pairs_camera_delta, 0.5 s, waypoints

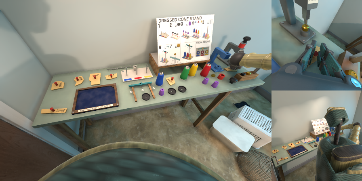R 803 -198 872, 64 0 77, 64 56 -53, 15. Camera 1359, 0 -67 -74

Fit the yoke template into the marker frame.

position x=-17 y=-14 z=-37 rotation rx=-0.1 ry=-2.6 rz=-2.9 grip=-7
